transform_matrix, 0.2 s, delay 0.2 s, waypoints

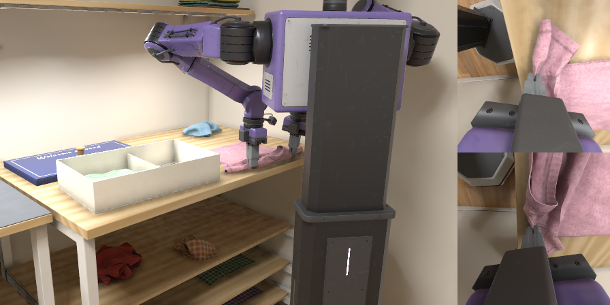R 429 -21 26, 11 9 -99, 59 80 14, 3. L 293 155 27, 0 0 -100, 93 37 0, 3. Base. Camera -1089 424 455, 95 -13 -27, -13 -99 1
right matrix: -0.801 0.588 0.114 0.429 0.597 0.797 0.090 -0.021 -0.038 0.140 -0.989 0.026; gripper: 0.003
left matrix: -0.369 0.930 0.000 0.293 0.930 0.369 -0.001 0.155 -0.001 0.000 -1.000 0.027; gripper: 0.003
base: 0.000 0.000 0.000

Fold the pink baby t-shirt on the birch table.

right matrix: -0.800 0.589 0.120 0.428 0.599 0.795 0.094 -0.022 -0.039 0.147 -0.988 0.025; gripper: 0.001
left matrix: -0.369 0.930 -0.001 0.292 0.930 0.369 -0.001 0.155 -0.001 -0.002 -1.000 0.026; gripper: 0.002
